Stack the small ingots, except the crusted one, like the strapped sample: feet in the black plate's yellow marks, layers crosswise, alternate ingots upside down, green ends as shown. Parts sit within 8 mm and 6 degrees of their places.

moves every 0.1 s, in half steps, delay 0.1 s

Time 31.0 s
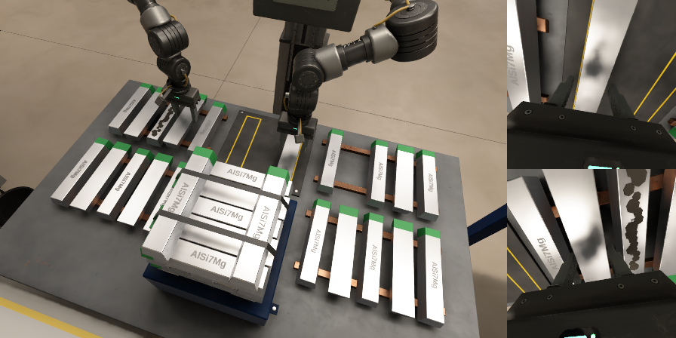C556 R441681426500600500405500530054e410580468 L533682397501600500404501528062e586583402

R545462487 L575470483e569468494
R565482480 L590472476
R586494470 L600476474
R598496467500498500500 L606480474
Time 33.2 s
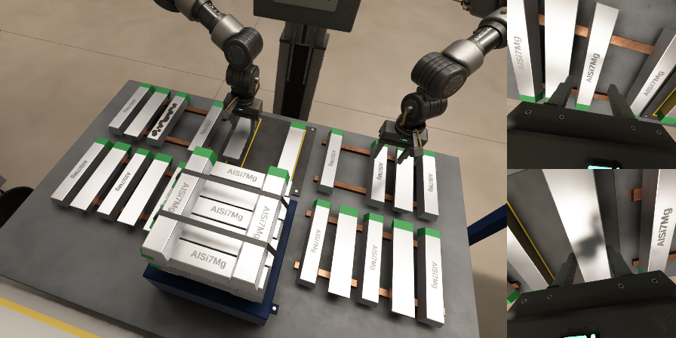C556 R491677409500600500404500529054e448580442 L601671378501600501404500528062e645573410

hold
R501492503
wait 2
R499498502 L502508501
R499504502 L502522501
R501516503 L502544501
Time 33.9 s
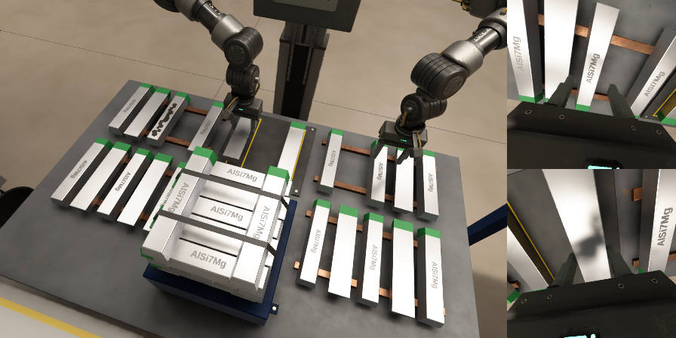C556 R491678410500600500404500529054e448580442 L601672378501600501404500528062e645574410

R502526501 L500560500497502501500
R502532501 L500572500e486538491
R500528500 L500572500e488548491
R501518503501500498500 L502558501e500550496
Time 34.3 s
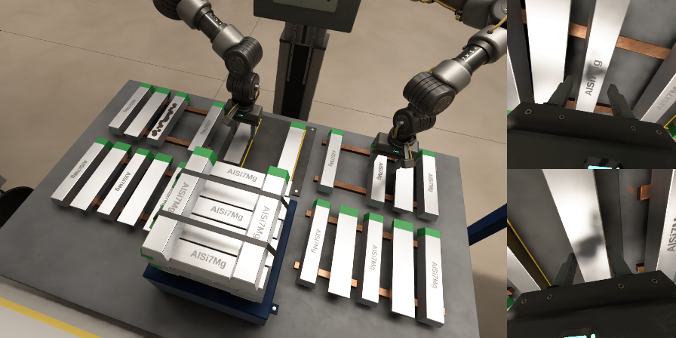C556 R491685410500600500404500529054e448585442 L601685378500600500404500529062e643581408

R499508502 L502540501e503540499
R501504503 L501524503
R500498500 L501512503
hold
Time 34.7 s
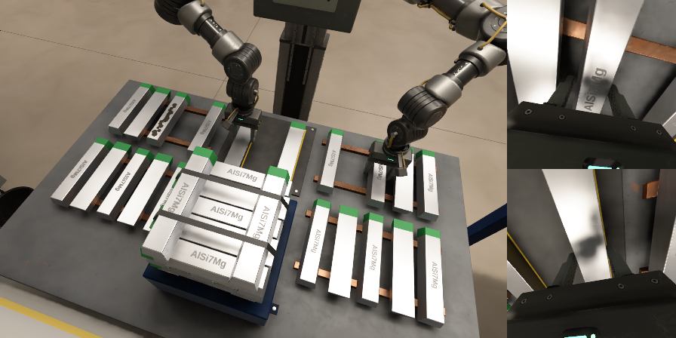C556 R491688410501600500404501529054e448588441 L601693378500600500404500529062e642589407

R499494502
hold
R501500503500500500510 L499498502500500500460
R501500503500500500508 L499498502500500500460
L499498502500500500460
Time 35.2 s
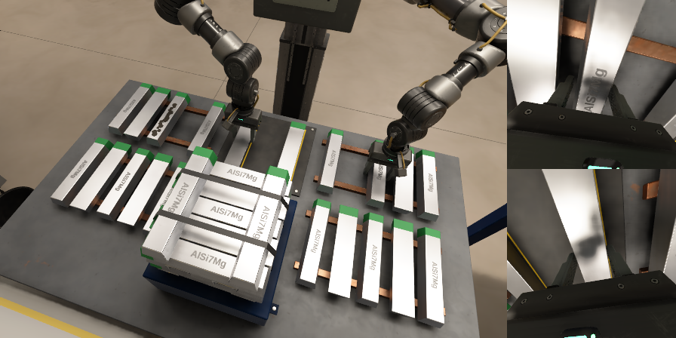C556 R491688409501600500404500529054e449588441 L601693378500600500404500529060e642589407

L502500501500500500490
R500496500 L502496501500500500490
R499488502 L500488500500500500490
R495474502 L500472500
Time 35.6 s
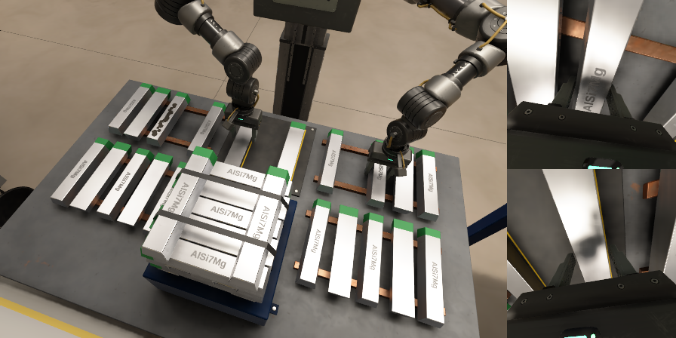C556 R491688410501600500404501529062e449588441 L601693378500600500404500529054e642589407

R485462507 L498450499
R467462513 L492438505
R445474522 L482434513
R423486529e439478531 L467448520500494500500
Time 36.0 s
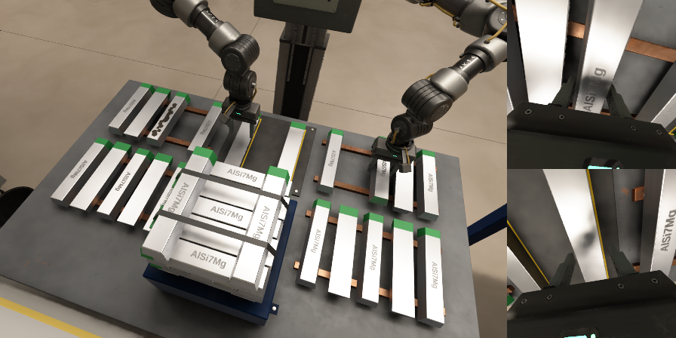C556 R488681410500600500404500529062e445583443 L601687378500600500404500529054e644585408

R407490531 L449470528500486500500
R400490533 L438486534501476498500
R397492536 L436492540501468498500
R397490536 L434490539500464500500
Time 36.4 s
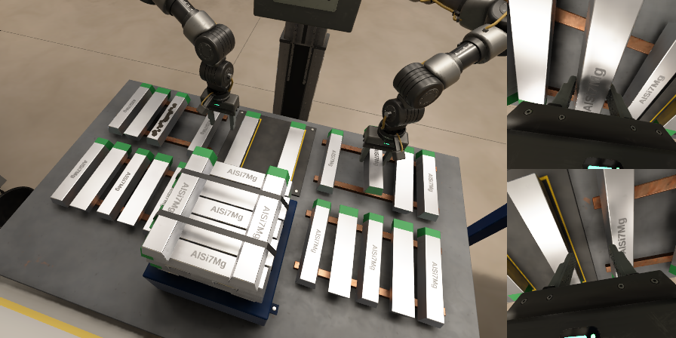C556 R470679416501600500404501529062e430579451 L592681383500600500402501519054e640582407

R395490540 L436492540499464502500
R396490538 L436494540499464502500
R395490535e439486565 L436494540500462500500e450502485
R394490537 L436492540500462500500e443496487
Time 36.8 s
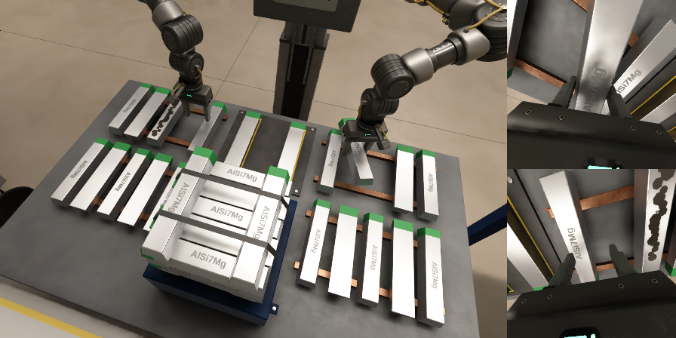C556 R449677424501600500404501529062e414578464 L579680391500600499400500492054e632584404

R394490537 L436492540500464500500
R396492538 L436492540500464500500
R399490537 L436492538500464500500
R397490536e457514569 L436492538500464500500
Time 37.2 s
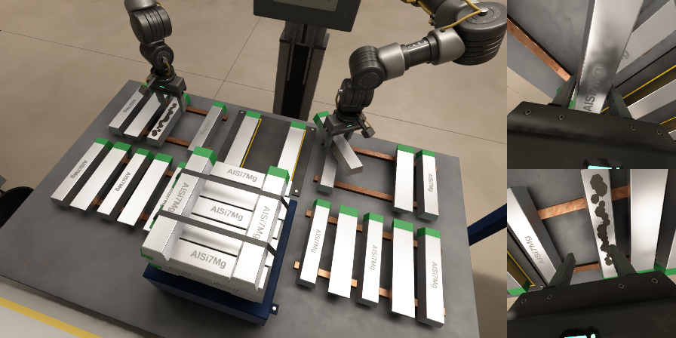C556 R427675431501600500404501528062e403576478 L565680399501600499406500465054e620585401

R397490536499498502500e463514565 L436494538502464501500e437502498
R397492536e472504558 L436494538502464501500e432490498
R399490535 L436492538499462502500e431484502
R408492534 L438492539499462502500e432490504
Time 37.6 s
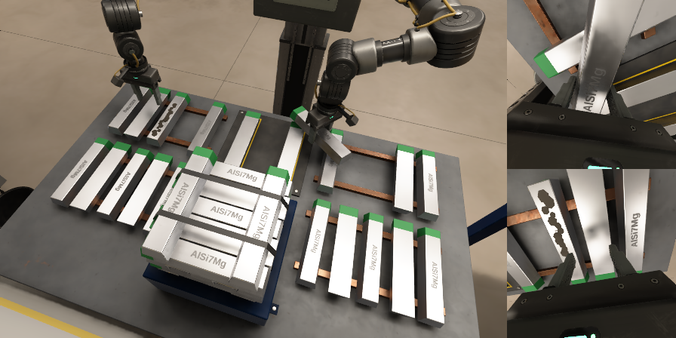C556 R406673438501600500404501528062e395577492 L552680407501600500419501441054e606586400

R424492527 L438492539500464500500
R444494519 L438494539500464500500
R463496514 L436494538500464500500e427492513
R480496507e498504506 L436494538500464500500e426486515
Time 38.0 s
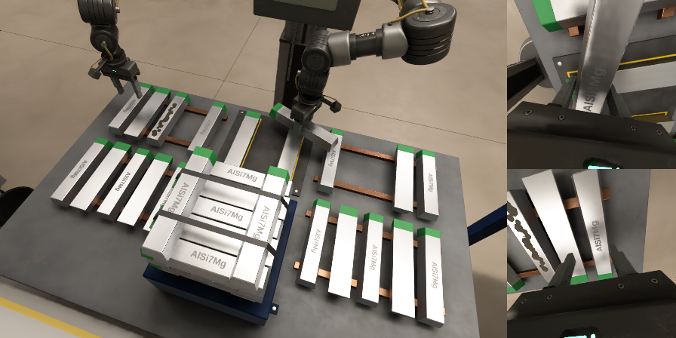C556 R389672444501600500404501528062e392577499 L539680415501600500439500421054e592586401

L436492538500464500500e429488518
R499498504 L440494539499466502500
L442496536499472502500
L453498529500480500500
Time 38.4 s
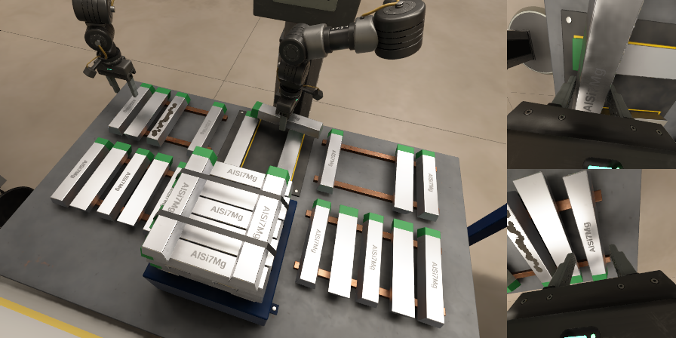C556 R387672445500600500404500528062e392578500 L526680422501600500462500407054e577585405

L467504520
L485504511
L496498505
L502494501499500502500
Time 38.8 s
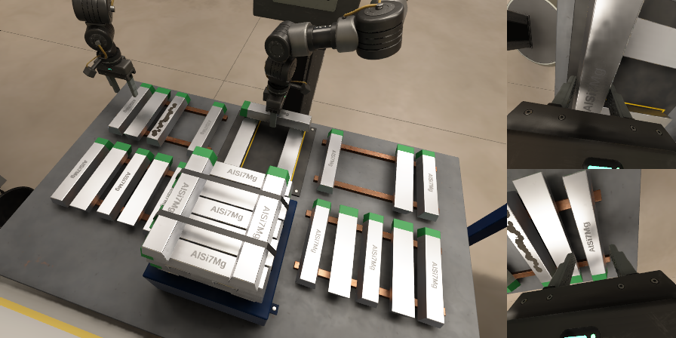C556 R387672445500600500404500528062e392578500 L518682427501600500471500404054e569588408

hold
hold
R500510500 L499496502
R500522500 L497500501500498500500
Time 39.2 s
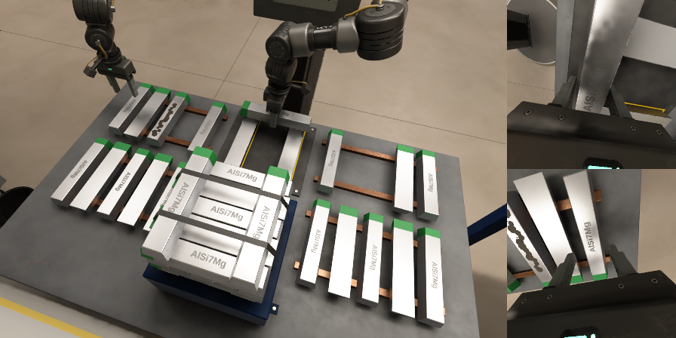C556 R387672444500600500404500528062e392578500 L518682427500600500471500404054e570588407

R502542501 L499506502
R502558501 L500510500
R502570501 L500510500
R502570501500500500500 L500508500
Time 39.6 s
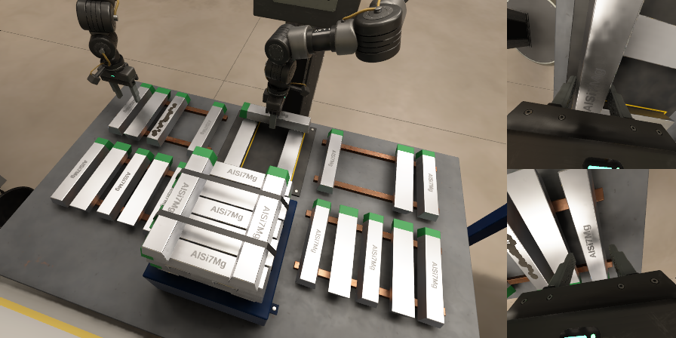C556 R387680444500600500404500528062e392582498 L518684427500600500472500404054e569590408

R502556501 L501504503
R502540501 L501502503
R501522503
R501512503 L502498501
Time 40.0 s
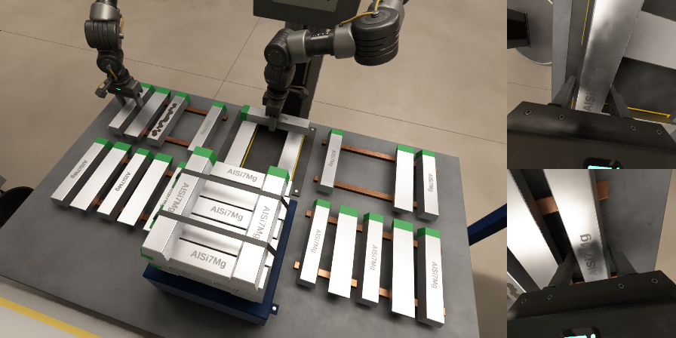C556 R387692444501600501404500528062e393589495 L518687427500600500471500404054e569591408

L502496501500498500500
hold
L500496500500500500500
hold
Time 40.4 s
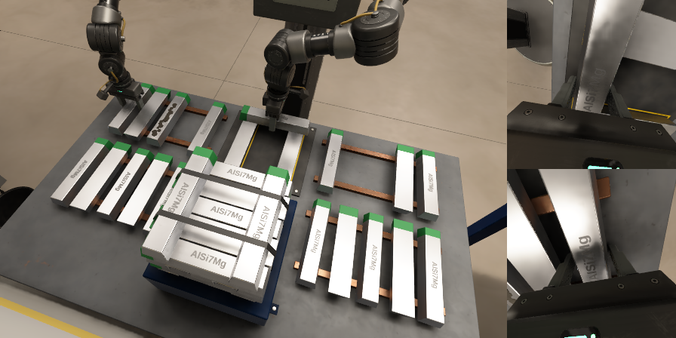C556 R387694444500600500404500528062e393590495 L518687427500600500472500404054e569592408

R500498500500500500460 L500502500500500500510
R500500500500500500460 L500502500500500500508
R500500500500500500460
R500500500500500500460
R502500501500500500490
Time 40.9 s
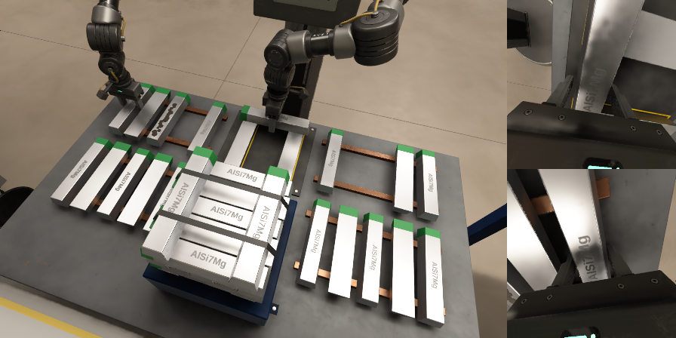C556 R387694444500600500404500528054e393590495 L518687427500600500472500404062e569592408

R502500501500500500490 L502500501
R502496501500500500490 L502494501
R502488501 L502484501
R500470500 L500466500
R501448498 L501446503e497440503
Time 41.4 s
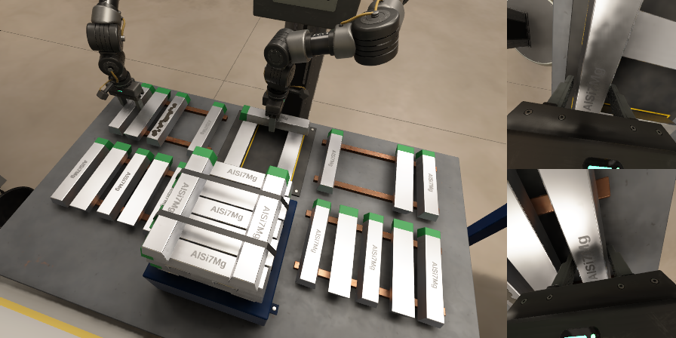C556 R387693445500600500404500528054e393590495 L518686427500600500472500404062e569591408

R506428496 L509436499e500422504
R514412497 L521438495
R528420487500494500500 L540456485500504500500
R549442473500486500500 L559476473500512500500
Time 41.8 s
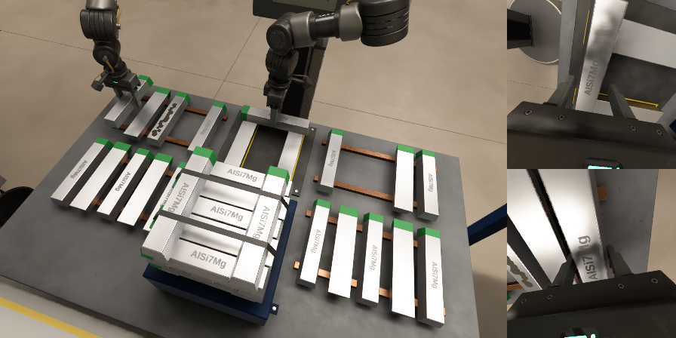C556 R387682444500600500404500528054e392583498 L519674426500600500472500404062e571579408

R571468460500476500500 L581492462502522501500
R587482452500468500500 L594498456502532501500
R596490449500464500500 L596500455500538500500e592484483
R601492448500462500500 L599500454500540500500
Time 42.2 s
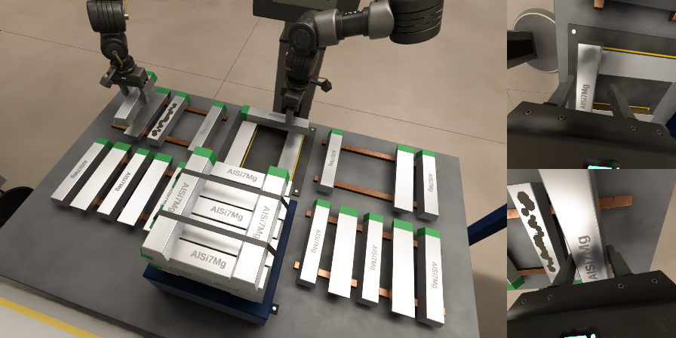C556 R400675437501600501401500512054e395579492 L534671419500600500458500409062e587575403

R598492449498460499500 L598498456500540500500
R599492448498460499500 L598498456500540500500
R599490448500462500500 L598498456500538500500
R599492448500462500500 L598500456500538500500
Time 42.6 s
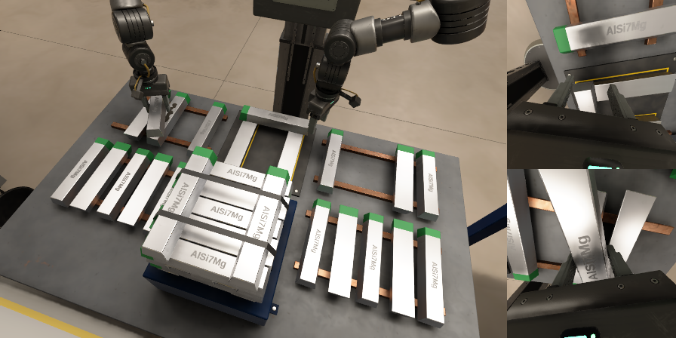C556 R420675426500600500401501484054e403579478 L554671409500600500434500425062e607573402

R599492448498460499500 L600500456500540500500
R599492448498460499500e563492434 L598500456498540499500
R598492449498462499500e572490433 L596498455498540499500
R598492449498462499500e578492435 L595498457500540500500
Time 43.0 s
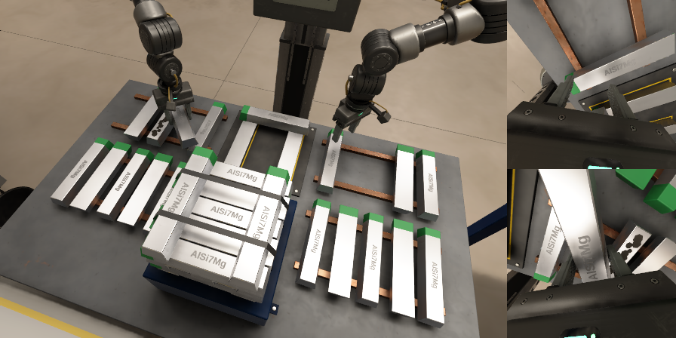C556 R441675415500600501410501456054e415578463 L574671400500600500416500446062e627572404

R599492448500460500500e583496437 L598498456500540500500
R599490448498460499500e586498443 L598498456498540499500
R599490448498462499500e588498448 L598498456498540499500
R597492451498462499500e593500452 L595500457501540498500e560510527
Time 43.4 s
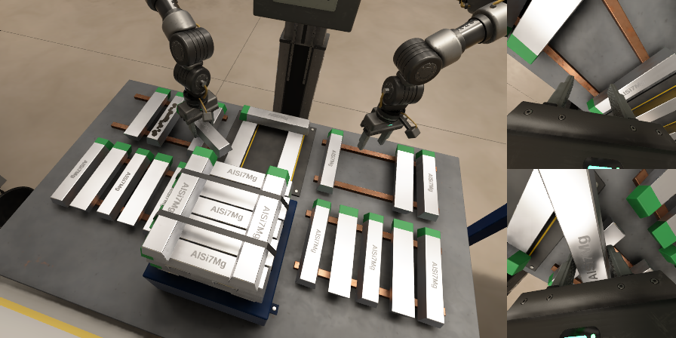C556 R461674404500600501426501433054e432577450 L594671390500600500404500472062e644572410

R598492449498462499500e601500455 L596498455501540498500e556514528
R596494449498462499500e603504460 L595500457500540500500e553520529
R596492449498462499500e611504467 L598498456498538499500e548514527
R596492449498462499500e619506472 L597498458498538499500
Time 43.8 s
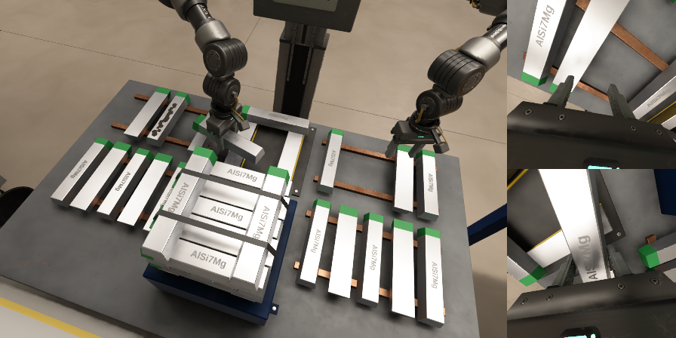C556 R481674393501600501448501415054e452578441 L613671381500600501400500501062e655574416

R590492453498466499500 L590498459498534499500
R577494461498476499500 L578498463500526500500e517508511
R556500470498488499500 L559498473500516500500e514514508
R535504481 L538498484e507514503
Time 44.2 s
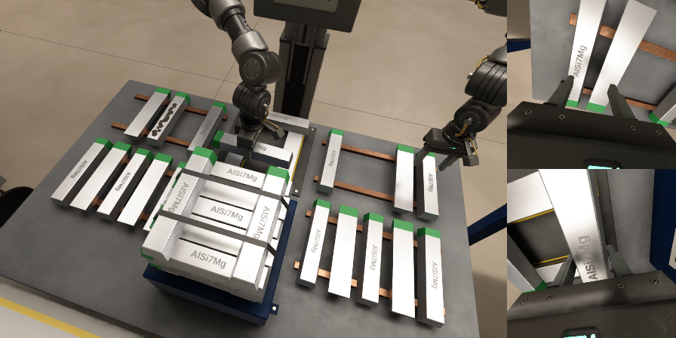C556 R500674383501600501469501405054e476581436 L632671372500600500403500524062e661576419

R515502493499498502500 L520498493499502497500e504508501
R504496500 L507498498
hold
hold
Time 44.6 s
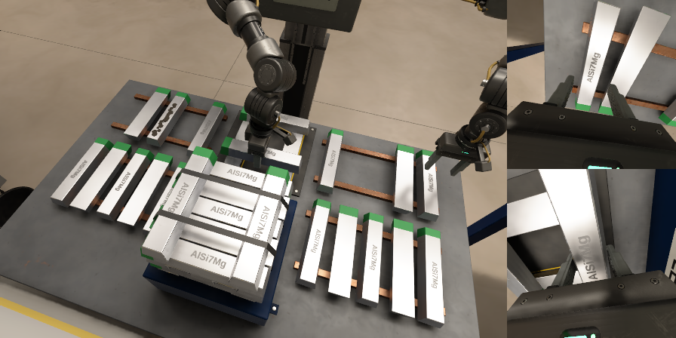C556 R505676380500600501472501404054e484584436 L638671369500600500404500527062e663578420

hold
R499498502 L500508500
R497506501 L499520497
R496518500 L498540499
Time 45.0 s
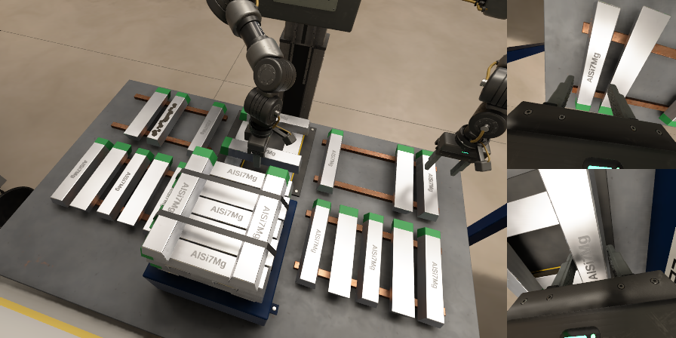C556 R505676380500600500472500404054e484584436 L638672369501600500404501527062e662578420

R497526503498502499500e496534500 L498558499499502502500
R499532504e498540499 L500572500e494544493
R499530502e503528499 L502572501e496550494
R499522502e506520500 L501560503
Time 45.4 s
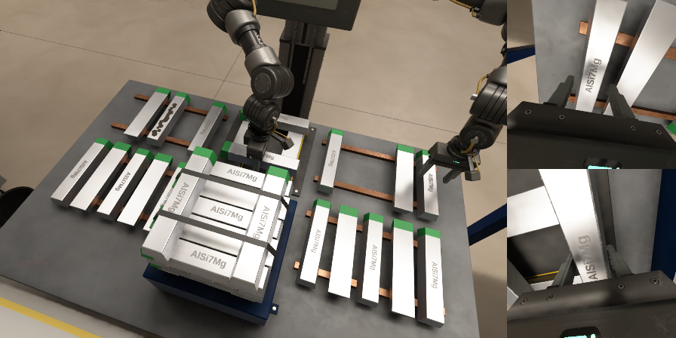C556 R504683380500600500471500404054e484591436 L637683368500600500404500528062e660584418

R502508501e504510500 L500538500
R501500503e503504499 L499522502
R500500504e500504500 L500512504
Re498500499
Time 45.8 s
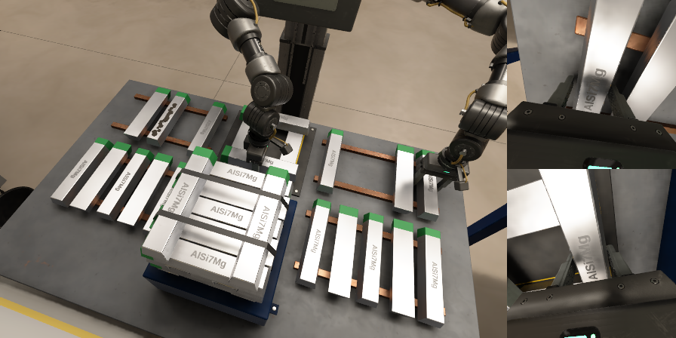C556 R504687380500600500471500404054e485594436 L638693368500600501404500528062e659591416

Re498498499 L499500502
Re498498499
Re498498499
Re498498499
R500502500500500500516e503498499 L502498501500500500460
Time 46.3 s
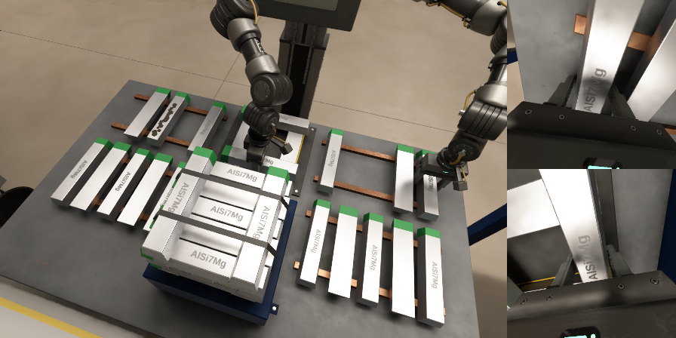C556 R504687380500600500471500404054e485595436 L638693369500600500404500528062e659591416

Re503496499 L500498500500500500460
L500500500500500500460
L498500499500500500460
L500500500500500500490
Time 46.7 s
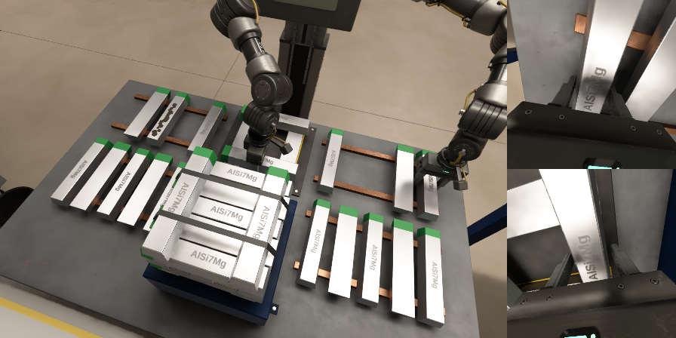C556 R504687380500600500471500404070e485594436 L638693369500600500404500528054e659591416

L500500500500500500490
L500500500500500500490
R499490502 L500492500
R500478500 L500482500
R500456500 L500460500
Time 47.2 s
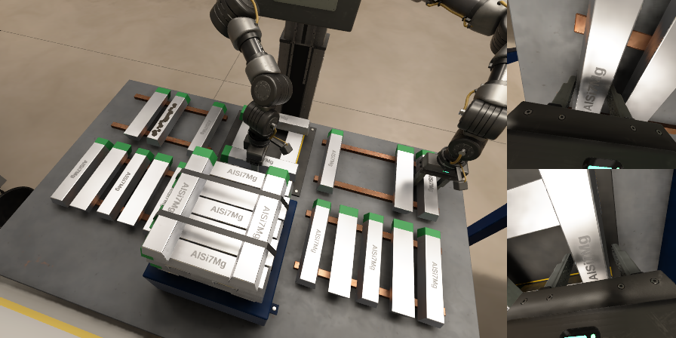C556 R504687380500600500471500404070e485594436 L638693369500600500404500528054e659591416

R497438503 L496438500
R486432510 L488426504498498499500
R474444518500502500500 L475424510
R454466525500510500500 L454442515500492500500
